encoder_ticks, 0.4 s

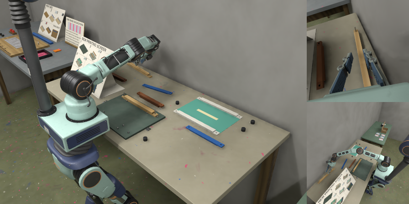R joints -4 79 50 42 -10 47 -72, 708 422 81, 11 69 -72, 99 -10 6, 37. Torso joints 390. Base. Camera -433 -1036 879, 56 65 -52, 74 -67 -4
2005,2946,2612,2531,1940,2583,1234,37,390,0,0,2048

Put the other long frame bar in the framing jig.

1977,2979,2610,2469,1938,2595,1225,37,391,0,0,2048
